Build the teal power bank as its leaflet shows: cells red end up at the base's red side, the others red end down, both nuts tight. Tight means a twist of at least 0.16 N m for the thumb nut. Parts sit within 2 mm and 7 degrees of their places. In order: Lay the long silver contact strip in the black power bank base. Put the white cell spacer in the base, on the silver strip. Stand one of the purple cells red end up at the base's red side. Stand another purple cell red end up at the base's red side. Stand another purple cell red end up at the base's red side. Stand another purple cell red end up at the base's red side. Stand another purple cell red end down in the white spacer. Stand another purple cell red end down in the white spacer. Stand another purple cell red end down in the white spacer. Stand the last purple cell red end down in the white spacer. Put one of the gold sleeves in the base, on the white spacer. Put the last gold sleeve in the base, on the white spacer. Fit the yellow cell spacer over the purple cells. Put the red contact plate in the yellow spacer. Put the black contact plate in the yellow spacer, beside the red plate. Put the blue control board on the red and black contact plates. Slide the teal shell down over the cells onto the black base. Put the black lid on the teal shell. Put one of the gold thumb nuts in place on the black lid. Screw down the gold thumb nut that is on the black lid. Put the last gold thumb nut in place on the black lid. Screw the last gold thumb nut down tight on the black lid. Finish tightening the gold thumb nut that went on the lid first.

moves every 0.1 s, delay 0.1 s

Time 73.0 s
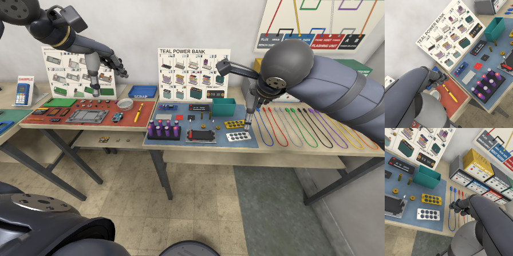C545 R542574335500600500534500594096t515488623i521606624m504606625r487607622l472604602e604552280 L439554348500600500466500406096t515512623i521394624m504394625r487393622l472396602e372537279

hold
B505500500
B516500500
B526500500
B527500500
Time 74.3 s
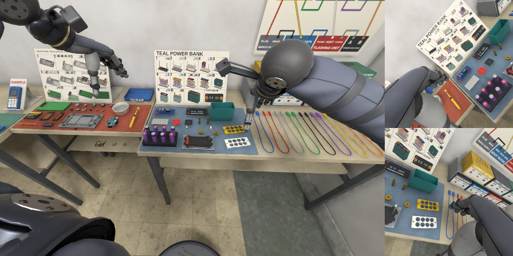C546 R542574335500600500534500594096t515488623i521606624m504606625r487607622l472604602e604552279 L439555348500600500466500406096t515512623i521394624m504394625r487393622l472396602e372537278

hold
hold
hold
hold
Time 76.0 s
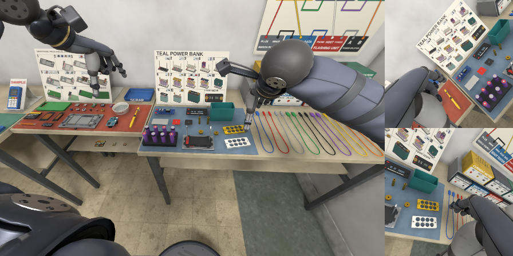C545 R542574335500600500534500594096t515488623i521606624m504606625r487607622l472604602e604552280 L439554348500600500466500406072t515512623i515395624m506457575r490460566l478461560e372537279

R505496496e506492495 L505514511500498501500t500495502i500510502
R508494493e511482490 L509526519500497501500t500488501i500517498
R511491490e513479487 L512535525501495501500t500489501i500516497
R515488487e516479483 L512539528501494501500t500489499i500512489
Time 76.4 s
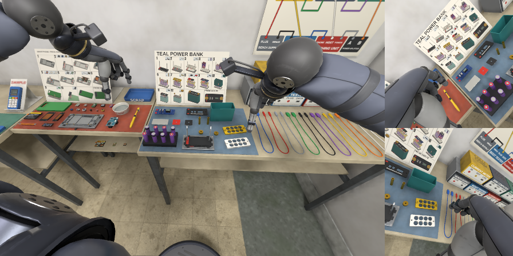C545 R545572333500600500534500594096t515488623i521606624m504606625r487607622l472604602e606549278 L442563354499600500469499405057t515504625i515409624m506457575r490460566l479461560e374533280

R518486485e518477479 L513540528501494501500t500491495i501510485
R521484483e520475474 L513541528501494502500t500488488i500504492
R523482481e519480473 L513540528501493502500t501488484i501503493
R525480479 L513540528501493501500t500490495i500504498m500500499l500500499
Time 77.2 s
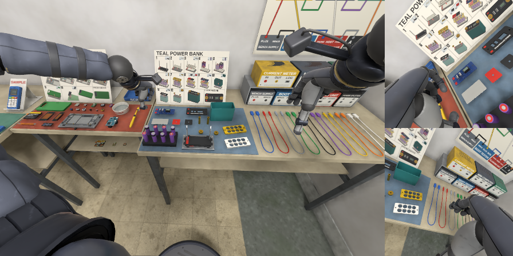C545 R564557317500600500534500594096t515488623i521606624m504606625r487607622l472604602e622535257 L452597378493600500487499401025t516481611i517426607m506456573r490460565l479461559e394517302

R523481480 L512541527501494501500t500503497
R522483482e511492473 L511541525501495501500r500500501
R519486485e509489473 L509540521501496501500t500501499
R515488487e507493478 L505538513
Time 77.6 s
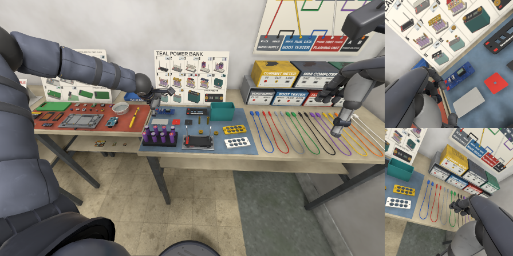C545 R573550309500600500534500594096t515488623i521606624m504606625r487607622l472604602e627534246 L457615389491600499495499400030t516484607i516422608m506457575r490460566l479461559e408521317

R511490489 L501534506
R507493493 L500524502
R505496496 L500515501
R503498498 L500507500
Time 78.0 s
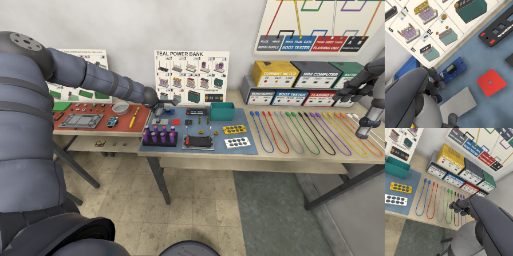C545 R578547305500600500534500594096t515488623i521606624m504606625r487607622l472604602e630532239 L458628391491600500496499400030t516484607i516421608m506457575r490460566l479461559e415529323

L500502500
hold
hold
L499505500
L499510500
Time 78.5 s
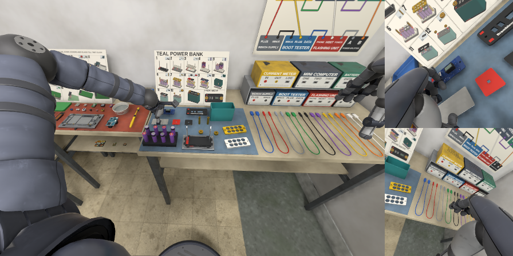C545 R578546305500600500534500594096t515488623i521606624m504606625r487607622l472604602e630532239 L458629392491600500496500400030t516484607i516421608m506457575r490460566l479461559e415531324

L499512500
L500511501501500500500
L500509500
L500507500
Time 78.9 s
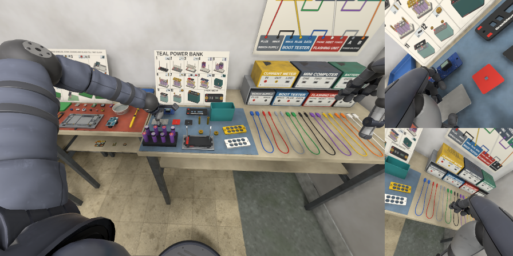C545 R578546305500600500534500594096t515488623i521606624m504606625r487607622l472604602e630532239 L457634392491600500496500400030t516484607i516421608m506457575r490460566l479461559e415533325

hold
hold
hold
Lt500495500i500505500
hold
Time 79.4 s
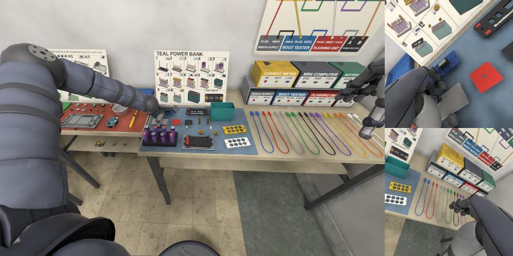C545 R578546305500600500534500594096t515488623i521606624m504606625r487607622l472604602e630532239 L457636392491600501496500400030t516484607i516421608m506457575r490460566l479461559e416534325

hold
Lt501497500i501505500
hold
Lt500502500i500501500
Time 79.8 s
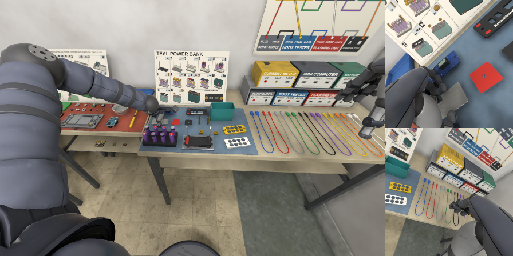C545 R578546305500600500534500594096t515488623i521606624m504606625r487607622l472604602e630532239 L457635392491600501496500400022t516479607i517427608m506457575r490460566l479461559e416534325

Lt499500499i500502499m500500499r500500499
Lt499498498i500503498m500500497r500500497l500500498
Lt500497499l501500497
Lt501495499i501505499m500500497r500500497
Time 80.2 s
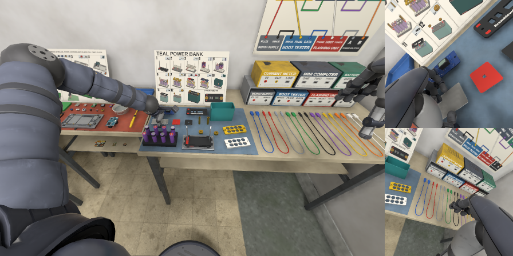C545 R578546305500600500534500594096t515488623i521606624m504606625r487607622l472604602e630532239 L457636392491600501496500400022t516479606i517428607m506457572r490460564l478461558e416534325

Lt501497499m500500497r500500497l501499497
Lm500500497
Lm500500497r500499498
L500495500
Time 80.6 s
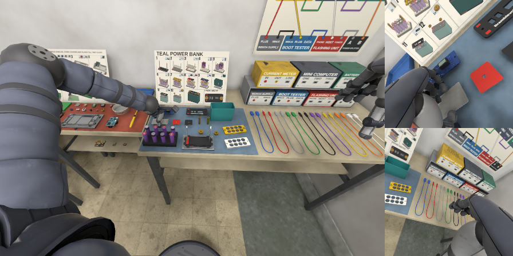C545 R578546305500600500534500594096t515488623i521606624m504606625r487607622l472604602e630532239 L457635392491600501496500400022t517480607i517428608m506456569r490460561l479460555e416534325

L500486500
L506475496
L516466488
L526464481
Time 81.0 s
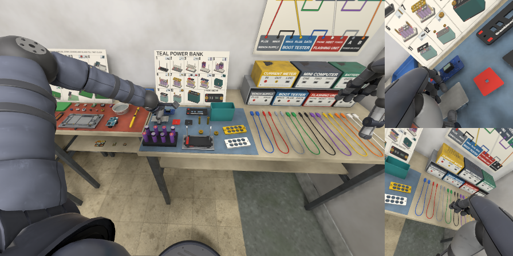C545 R578546305500600500534500594096t515488623i521606624m504606625r487607622l472604602e630532238 L459628390491600501496500400022t517479606i517428608m506456568r490459561l479460555e415531324

L534467476500500499500
L538472473
L539476472499500499500e512488499
L540477472e513491501
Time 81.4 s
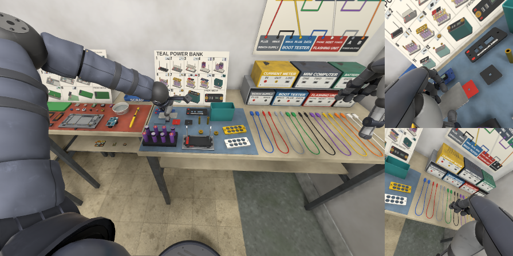C545 R578546305500600500534500594096t515488623i521606624m504606625r487607622l472604602e630532239 L474615380493600501496501400022t517479606i517428608m506456568r490459561l479460555e417521321

L540477472499500499500e514494503
L541478472e516495504
L541480471500500499500e520494504
L541483471500500499500e522497505
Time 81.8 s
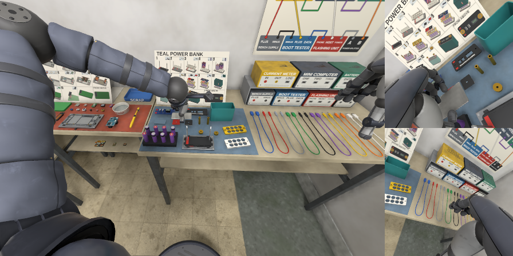C545 R578546305500600500534500594096t515488623i521606624m504606625r487607622l472604602e630532239 L491605368494600501496500400022t517479606i517428608m506456568r490459561l479460555e423518322

L539486473t499497499i501505498r499499499l500500499e518510510
L531495478499500499500e511525514
L520506486e506529514
L509512493e503523510
